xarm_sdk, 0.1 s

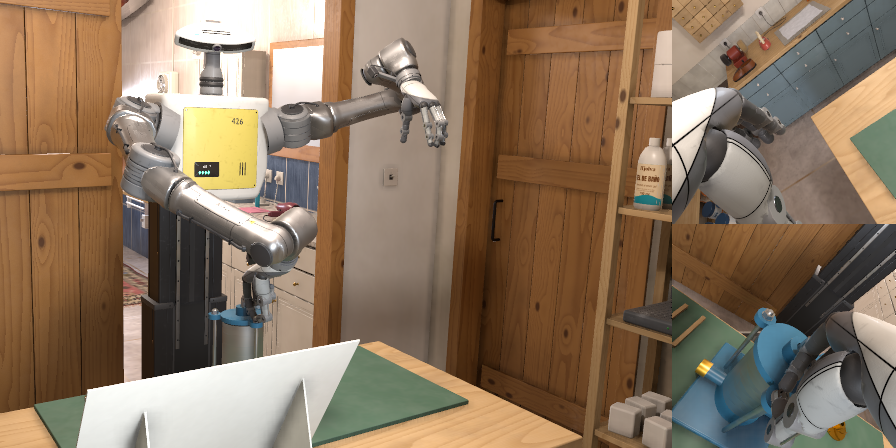R 613 -141 183, 0 2 -100, -100 0 0, 0, tips 18 39 122, 19 63 123, 7 47 70, -11 45 61. L 522 341 553, 0 0 -100, -100 0 0, 104, tips 9 10 133, 25 -112 135, 7 -113 135, -11 -113 131. Base. Camera 1878 -829 626, -81 56 -16, 56 83 4
right.set_servo_cartesian([613.4, -140.7, 182.7, 179.8, 1.1, -90.1])
right.set_gripper_position(0)
right.move_thumb(17.8, 38.9, 121.8)
right.move_index(18.7, 63.0, 123.3)
right.move_middle(7.1, 47.2, 69.7)
right.move_ring(-10.8, 45.2, 61.0)
left.set_servo_cartesian([521.9, 341.2, 552.5, 179.8, 0.1, -90.0])
left.set_gripper_position(850)
left.move_thumb(8.8, 9.9, 133.1)
left.move_index(24.9, -112.5, 134.8)
left.move_middle(6.5, -112.5, 135.3)
left.move_ring(-11.4, -113.2, 131.3)
base.move(0.0, 0.0, 0.0)

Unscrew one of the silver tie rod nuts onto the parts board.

right.set_servo_cartesian([611.7, -141.3, 183.3, 179.8, -0.1, -61.1])
right.move_thumb(18.7, 47.6, 118.8)
right.move_index(20.6, 55.1, 119.4)
right.move_middle(7.1, 47.6, 68.8)
right.move_ring(-10.8, 45.2, 60.7)
left.set_servo_cartesian([521.6, 341.0, 552.7, 179.9, -0.1, -90.0])
